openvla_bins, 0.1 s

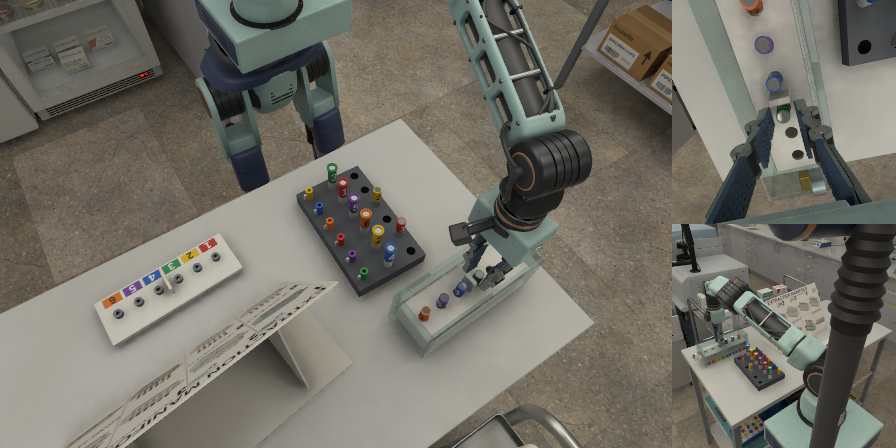R 238 77 763, 0 52 86, -56 -71 43, 28. Base. Camera 792, 0 -51 -86

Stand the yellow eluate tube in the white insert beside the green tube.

124 118 120 128 126 124 51 128 128 128
